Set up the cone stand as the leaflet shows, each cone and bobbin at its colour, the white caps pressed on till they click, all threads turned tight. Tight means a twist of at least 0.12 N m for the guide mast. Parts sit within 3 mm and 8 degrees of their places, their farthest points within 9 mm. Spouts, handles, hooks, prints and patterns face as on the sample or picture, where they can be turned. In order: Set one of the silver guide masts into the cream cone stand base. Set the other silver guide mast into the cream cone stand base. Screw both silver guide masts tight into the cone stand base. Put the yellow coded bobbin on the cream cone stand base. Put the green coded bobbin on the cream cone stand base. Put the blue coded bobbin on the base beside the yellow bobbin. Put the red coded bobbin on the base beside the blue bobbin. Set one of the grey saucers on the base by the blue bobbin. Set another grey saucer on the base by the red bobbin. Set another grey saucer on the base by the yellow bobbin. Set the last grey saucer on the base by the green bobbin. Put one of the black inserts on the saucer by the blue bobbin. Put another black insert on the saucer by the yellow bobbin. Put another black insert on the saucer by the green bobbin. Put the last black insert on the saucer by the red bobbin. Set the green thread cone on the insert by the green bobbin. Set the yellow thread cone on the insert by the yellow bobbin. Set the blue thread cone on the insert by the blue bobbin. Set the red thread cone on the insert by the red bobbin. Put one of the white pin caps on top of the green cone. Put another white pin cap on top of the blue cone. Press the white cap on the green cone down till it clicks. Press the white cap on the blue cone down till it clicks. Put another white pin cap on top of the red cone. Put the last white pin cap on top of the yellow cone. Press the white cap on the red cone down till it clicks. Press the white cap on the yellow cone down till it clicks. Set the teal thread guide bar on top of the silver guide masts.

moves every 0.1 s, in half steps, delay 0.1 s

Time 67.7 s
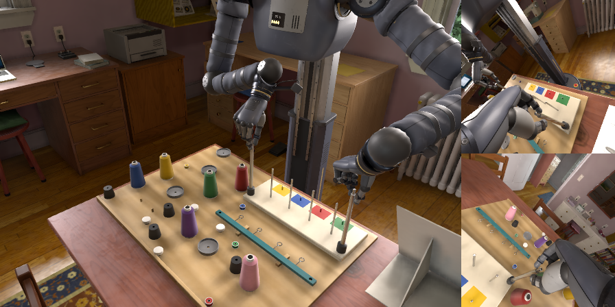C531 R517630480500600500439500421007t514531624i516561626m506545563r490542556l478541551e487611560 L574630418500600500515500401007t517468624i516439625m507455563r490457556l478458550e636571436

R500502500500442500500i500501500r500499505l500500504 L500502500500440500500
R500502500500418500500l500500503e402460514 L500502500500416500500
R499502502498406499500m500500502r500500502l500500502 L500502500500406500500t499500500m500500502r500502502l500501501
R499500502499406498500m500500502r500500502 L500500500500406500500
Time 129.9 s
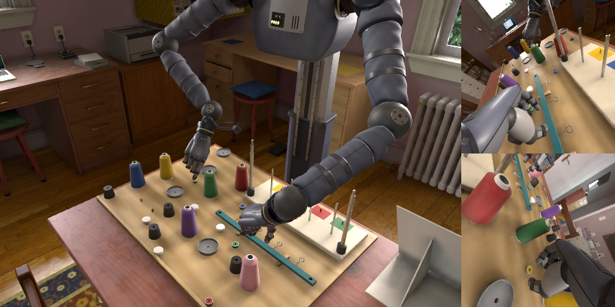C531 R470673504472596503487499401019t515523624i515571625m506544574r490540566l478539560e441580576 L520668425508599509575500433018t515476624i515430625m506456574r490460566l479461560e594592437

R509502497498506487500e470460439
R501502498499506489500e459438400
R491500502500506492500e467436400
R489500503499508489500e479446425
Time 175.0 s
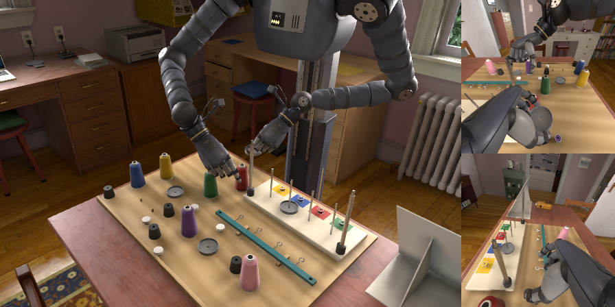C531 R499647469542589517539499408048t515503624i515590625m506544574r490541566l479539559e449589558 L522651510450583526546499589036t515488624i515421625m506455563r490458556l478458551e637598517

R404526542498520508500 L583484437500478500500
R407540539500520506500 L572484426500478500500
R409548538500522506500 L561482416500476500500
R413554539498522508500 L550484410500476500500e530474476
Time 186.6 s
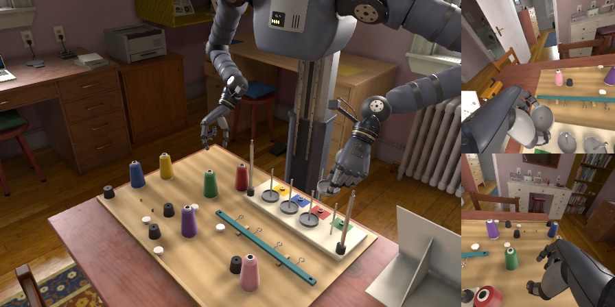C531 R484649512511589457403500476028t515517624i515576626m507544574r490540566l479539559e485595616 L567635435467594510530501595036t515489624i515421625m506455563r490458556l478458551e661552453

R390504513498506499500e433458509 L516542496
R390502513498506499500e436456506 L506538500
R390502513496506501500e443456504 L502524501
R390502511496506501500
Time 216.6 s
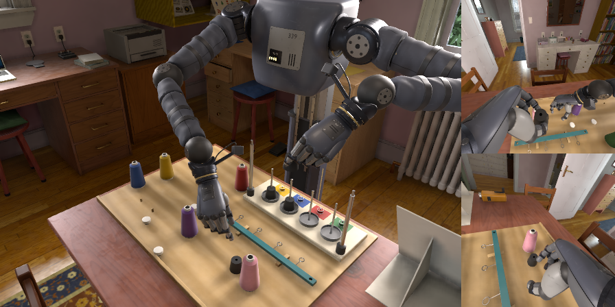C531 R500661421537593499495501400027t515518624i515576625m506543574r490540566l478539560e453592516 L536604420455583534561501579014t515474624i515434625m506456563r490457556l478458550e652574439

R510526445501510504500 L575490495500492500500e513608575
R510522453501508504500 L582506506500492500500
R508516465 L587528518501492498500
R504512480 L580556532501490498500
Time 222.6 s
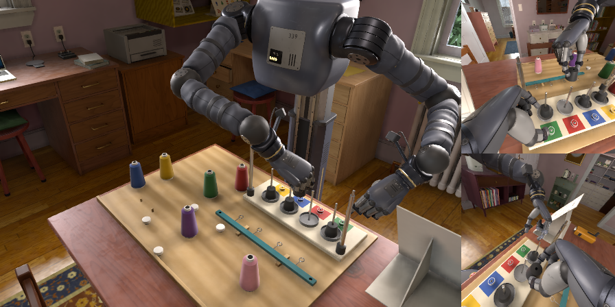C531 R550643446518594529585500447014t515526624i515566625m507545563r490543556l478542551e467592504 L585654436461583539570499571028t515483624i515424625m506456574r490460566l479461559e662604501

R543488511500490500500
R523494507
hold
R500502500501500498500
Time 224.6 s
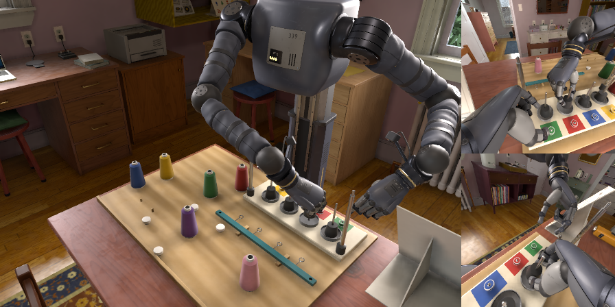C531 R558666448516594531589500454014t515526624i515566625m507545563r490543556l478542551e482605504 L585654436461583539570499571028t515483624i515424625m506456574r490460566l479461559e662604501

R500520500t500504499i500496499
R500512500t500499500i500501500
Rt500498500i501502500
Rt500497500i501503500
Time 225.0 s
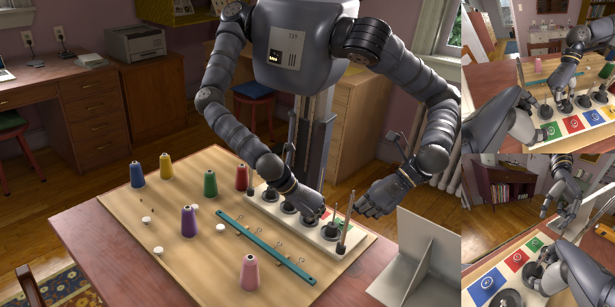C531 R558670448516594530589500454017t515524624i515567625m507545563r490543556l478542551e484607505 L585654436461583539570499571028t515483624i515424625m506456574r490460566l479461559e662604501

Rt500496500i500504500
Rt500493500i500507500m500499505r500498504l501498503
Rt500495500i499506500m500498507r500499504l500499503
Rm500498507r500498507l500498505
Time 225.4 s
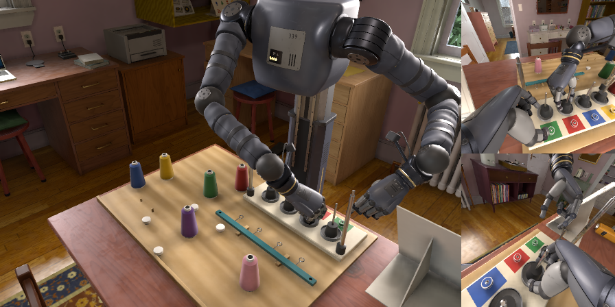C531 R558670448515594530589500454025t515519624i515573625m507544566r490542558l479541553e484607505 L585654436461583539570499571028t515483624i515424625m506456574r490460566l479461559e662604501

Rm499500506r500499504l500499503
R498492499i500501500r500500503
R499478498m500500503r500500502l500500502 L500500500t500503500i500497500
R492468485r500500502 L500490500t500504500i500496500
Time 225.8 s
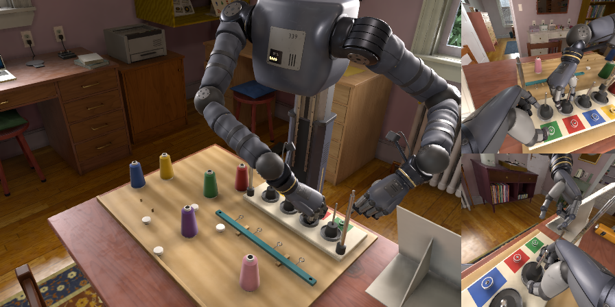C531 R558669448515594530589500454027t515517624i515576625m506544573r490541563l478540556e484607505 L585654436461583539570499571028t515483624i515424625m506456574r490460566l479461559e662604501

R482466470500502500500m500500501r500500502 L500474500
R467474471500506500500r500500502l501500501 L498448501e495506509
R451484483500508500500l501500501 L495426503500502500500e494508507
R430490510500514500500 L475422513
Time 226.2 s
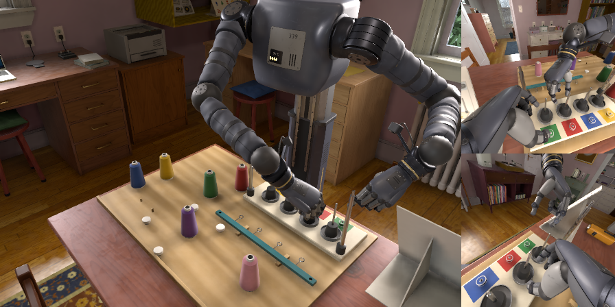C531 R553662443516594530587501451027t515517624i515576625m506543574r490541566l478540558e482603503 L585645436461583539570499571033t515486624i515420625m506456574r490460566l479461559e662604502

R415490533500520500500l500499501 L449432524500506500500
R407492552500524500500e392494568 L425452536500516500500
R408494558500524500500 L406470543498526499500
R411496561500524500500 L396484546498532499500
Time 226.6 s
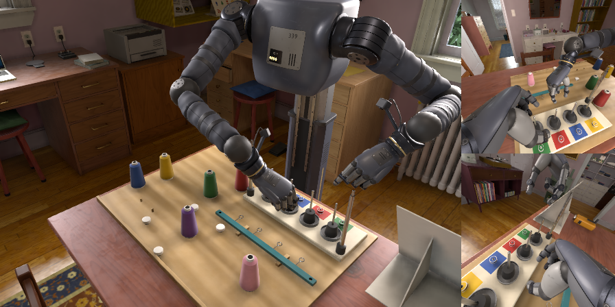C531 R535660450520594527579500439027t515517624i515576625m506543574r490541566l478539560e464603513 L573632442465584542576499565033t515486624i515420625m506456574r490460566l479461559e662604497

R415496562500524500500 L396492548498534499500
R419494568502524501500 L398498549500536500500
R422494571502522499500e434480595 L398502547499534502500
R431496571501522498500 L403506544498532501500e426526392
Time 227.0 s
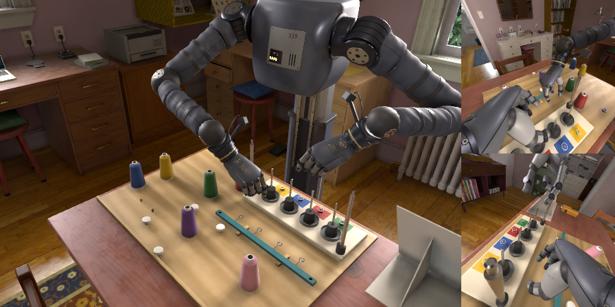C531 R517658464524594522566501425027t515517624i515576625m506543574r490541566l478539560e446601532 L551630453478584549590499543033t515486624i515420625m506456574r490460566l479461559e658605472

R437496571500522500500 L406508543498532501500e411536407
R442496576502520501500 L406512543498532499500
R442496583502522501500 L401518545498532499500
R442496589500524500500 L395522550498534501500
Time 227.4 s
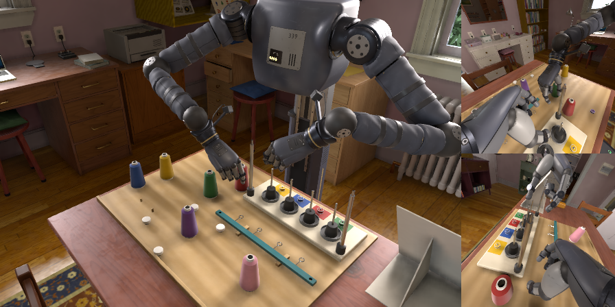C531 R503657479528594518554501416027t515517624i515576625m506543574r490541566l478539560e436597553 L531632462490585551598499521033t515486624i515420625m506456574r490460566l479461559e640612452

R447494595501524498500 L395524550498536501500
R450494598501524498500 L397526551498536501500
R452496596500524500500 L398530549498536501500
R454496593502522501500 L400532547497534503500
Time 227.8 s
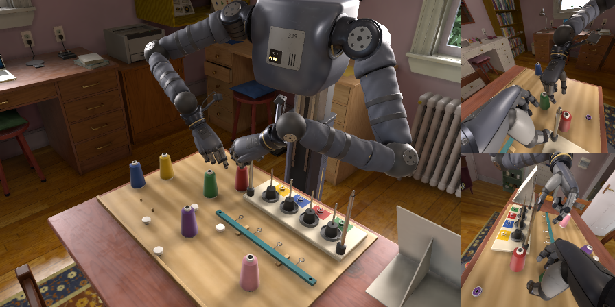C531 R492655499531594512537500407027t515517624i515576625m506543574r490541566l478539560e432590580 L509637472504586551600499494033t515486624i515420625m506456574r490460566l479461559e610624446

R457496587502516501500 L400534547499532504500
R463498575500510500500 L407536545499528502500
R474500553 L419538540498518501500
R485500529501502498500 L441538528498508501500
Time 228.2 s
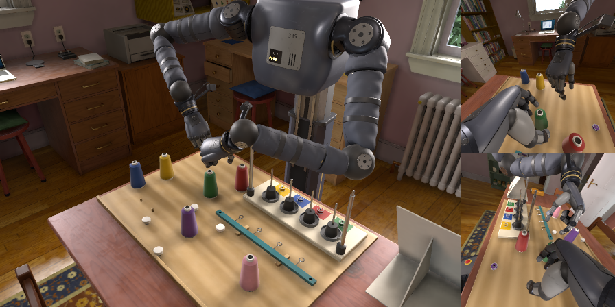C531 R483654516532594509526500404027t515517624i515576625m506543574r490541566l478539560e435579602 L489644482515586548596500471033t515486624i515420625m506456574r490460566l479461559e583626447

L469536514
R500502500502500501500 L491528502
L501516498
hold
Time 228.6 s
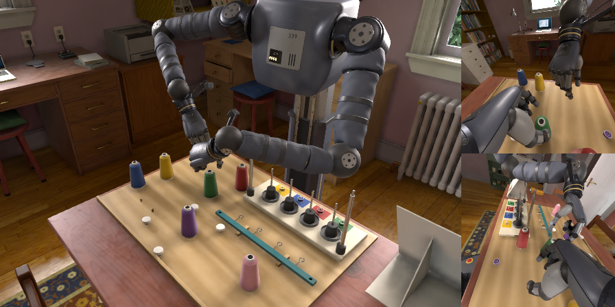C531 R482653519532594509526500403027t515517624i515576625m506543574r490541566l478539560e436576606 L483651485515587547595500469033t515486624i515420625m506456574r490460566l479461559e575627451

hold
L500514500
L502528501
L502540501
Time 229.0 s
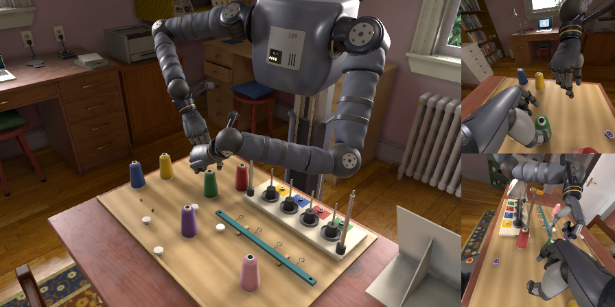C531 R481653519532594509526501403027t515517624i515576625m506543574r490541566l478539560e436576606 L483653485515587547595500470033t515486624i515420625m506456574r490460566l479461559e576627451

L501544498
L500540500
L500530500t500495500i500504500
L500520500t500494500i500505500
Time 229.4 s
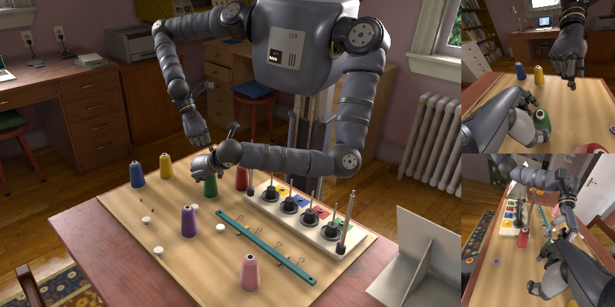C531 R482653519532594509526501403027t515517624i515576625m506543574r490541566l478539560e436576606 L483661485515587547595500470033t515486624i515420625m506456574r490460566l479461559e577629453

L500512500i500505500
Lt500496500i500504500
L500504500t500496500i500504500
Lt500496500i500504500
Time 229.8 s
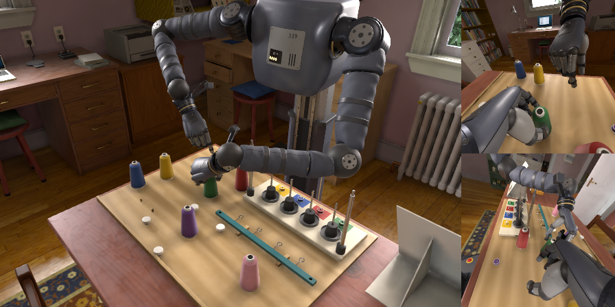C531 R482653519532594509526501403027t515517624i515576625m506543574r490541566l478539560e436576606 L483663485515587547595500470024t515480624i515426625m506456574r490460566l479461559e577629454

Lt500496500i500504500
Lt500498500i500502500
Lt501493499i501507499m500500498r500500498l500500499
Lt501487497i501512497m500500497r500500497l500500497
Lt501486497i502513497m500500497r500500497
R498502499t500497500i500504500 L500500500t501485497i502515497m500500497r500500497l501500497
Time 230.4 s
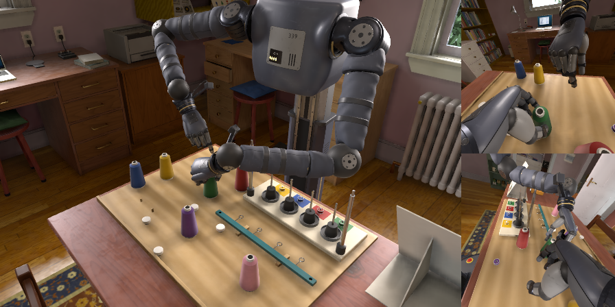C531 R482653519532594509526501403027t515517624i515576625m506543574r490541566l478539560e436576606 L483663485515587547595500470020t515477624i515429625m507456572r490460564l479461557e577629454

R486502498 L502488501m500500497r500500497
R468500495501500498500t500497500i500503500 L505474497502500501500m500500497r500500497l501499498
R440498492502502492500 L523460486502502501500m500500497r500500497l500500498
R414498487503504489500 L543450473500506500500
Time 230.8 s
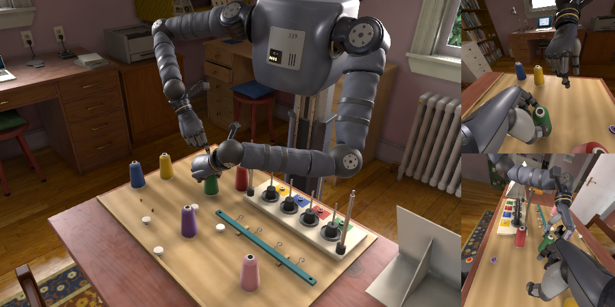C531 R477653518534594510526501403032t515514624i515580625m506543574r490541566l478539560e436576606 L484659485515587548595501470020t515477624i516429625m507456568r490460560l479460555e577629453

R396496484502504486500 L562448460500514500500m500500497r500499497l500500498e535484467
R393494481503504484500 L572448455501522498500
R395494481503502484500 L579450453501528498500m500500497l500499498
R405496484502502486500e487510467 L579450451501530498500
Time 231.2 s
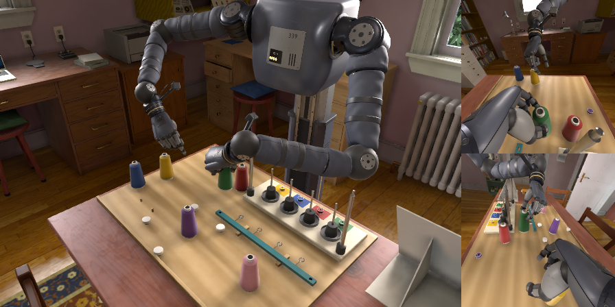C531 R455652514544589511523500403033t515514624i515580625m506543574r490541566l478539560e435576603 L498647476520587545591500459020t515477625i516429625m507456565r490459557l479460552e585626446

R428498489500502492500 L581452451502528499500m500499498r499499499l500499499
R454498493 L583454452502528499500
R480500498 L586458451500528500500
L584462450500528500500r500498499l500499500
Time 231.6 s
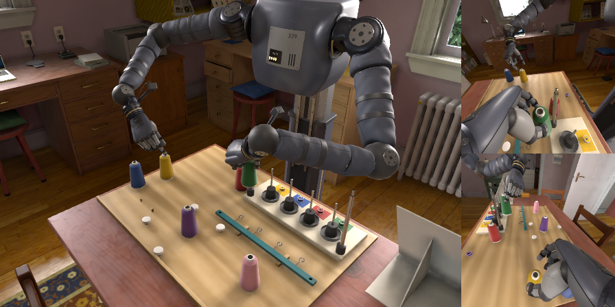C531 R442651512549587511522500402033t515514624i515580625m506543574r490541566l478539560e433578598 L516637466529587541581500441020t515477625i516429625m507455562r490458556l478459551e594619438

L584466448501530498500
L586468449501530498500e549448462
L588472449501528498500e559434457
L589476447501528498500e563422456
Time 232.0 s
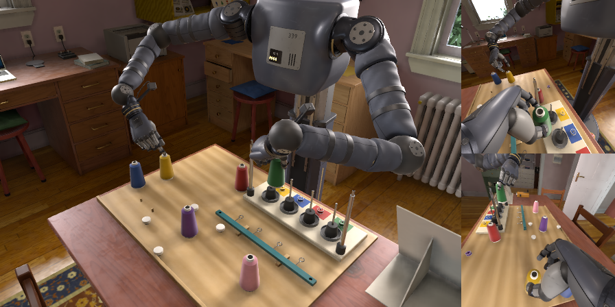C531 R441651512548587511522500403033t515514624i515580625m506543574r490541566l478539560e433578598 L534629455537587533567500425020t515477624i516429625m507455562r490457556l478458551e604611431

R502502501 L589480445502528499500e560422466
L589482445502528499500e557426475
L591486448500528500500e555428483
L588490449500526500500e552440493
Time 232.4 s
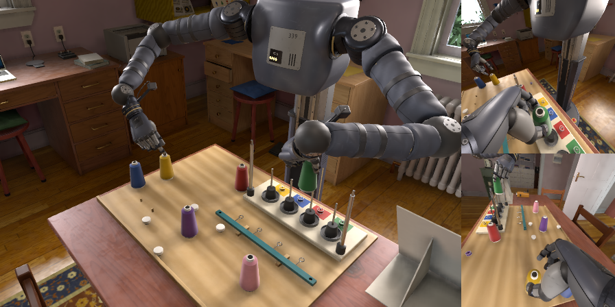C531 R442651512548587511522500402033t515514624i515580625m506543574r490541566l478539560e433578598 L554625443543587525550500413020t515477624i516429625m507455562r490457556l478458551e617595424

L576498456501518498500t503485497e544458501
L558506465501512498500e534470504
L533516481e520478502
L512522493e506490500
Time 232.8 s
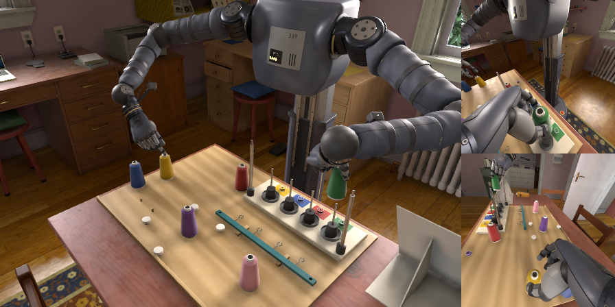C531 R442651512548587511522500402033t515514624i515580625m506543574r490541566l478539560e433578598 L569625434546587520539500408020t516477625i516429625m507455562r490457556l478458551e627585424

L502516499e501496498
hold
hold
hold
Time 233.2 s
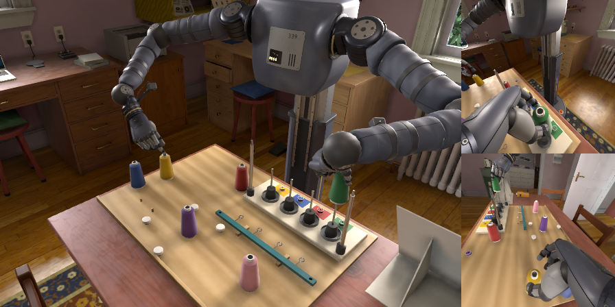C531 R442651512548587511522500402033t515514624i515580625m506543574r490541566l478539560e433578598 L570627434546586520539500408020t516477625i516429625m507455562r490457556l478458551e628584424

R500514500 L500514500
R500528500 L498528499499500502500
R500542500501502498500 L498542499
R500546500 L499550498501500502500
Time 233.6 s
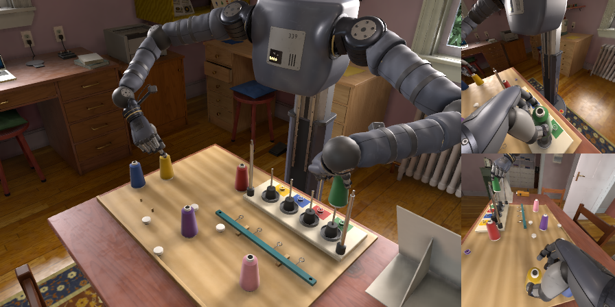C531 R442654512549587511522500402033t515514624i515580625m506543574r490541566l478539560e433579597 L570631434546587520539500408020t516477625i516429625m507455562r490457556l478458551e628585424

R500540500 L501562498
R500530500t500505500i500496500 L500572500t500485496
R500520500t500506500i500495500 L499576502
R500512500i500495500 L500572500
